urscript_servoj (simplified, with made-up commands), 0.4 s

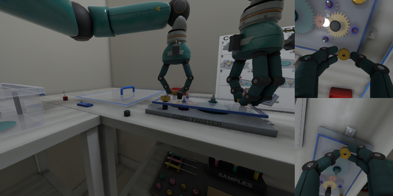R joints 131 51 -85 103 104 -85 -124, 485 -42 53, -1 0 -100, -92 -40 1, 13, tips 0 -15 145, 12 15 146, -12 15 146. L joints 116 61 -68 99 -84 94 165, 536 130 54, 1 -3 -100, -18 98 -3, 25, tips 0 22 146, 12 -20 147, -12 -21 146. Torso joints 307. Base. Head 28 12. Camera 169 44 102, 86 46 -21, 47 -88 0
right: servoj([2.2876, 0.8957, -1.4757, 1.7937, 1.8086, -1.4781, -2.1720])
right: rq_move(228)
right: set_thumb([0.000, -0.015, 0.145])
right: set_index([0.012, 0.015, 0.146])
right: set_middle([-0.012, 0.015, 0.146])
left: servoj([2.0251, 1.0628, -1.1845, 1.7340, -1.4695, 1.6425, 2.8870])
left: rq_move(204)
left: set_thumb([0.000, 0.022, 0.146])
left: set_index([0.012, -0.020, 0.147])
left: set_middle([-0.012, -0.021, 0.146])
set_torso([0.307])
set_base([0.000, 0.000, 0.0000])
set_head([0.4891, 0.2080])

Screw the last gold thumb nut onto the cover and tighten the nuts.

right: servoj([2.3406, 0.9084, -1.5465, 1.8077, 1.8377, -1.4210, -1.2745])
right: rq_move(254)
right: set_thumb([0.000, 0.014, 0.128])
right: set_index([0.012, -0.008, 0.135])
right: set_middle([-0.012, -0.007, 0.135])
left: servoj([2.0234, 1.0640, -1.1848, 1.7356, -1.4699, 1.6411, 2.8870])
left: rq_move(203)
left: set_middle([-0.012, -0.020, 0.146])
set_base([0.000, 0.000, -0.0001])
